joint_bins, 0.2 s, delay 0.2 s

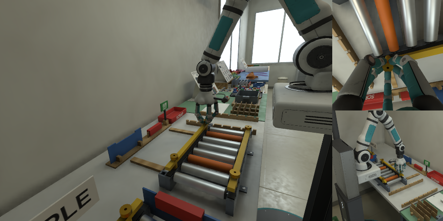R joints 0 20 134 -1 26 -19, 434 -1 106, 0 -1 -100, 94 33 0, 21, tips 0 -17 146, 17 -5 146, 11 16 147, -11 16 146, -18 -5 146. Torso joints 717. Base. Camera 192 740 421, 51 -80 -31, -85 -51 -8

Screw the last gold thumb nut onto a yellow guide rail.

128 128 128 129 128 208 11 128 128 128 128 128 128 128 128 128 128 128 128 128 128 128 128 128 128 128
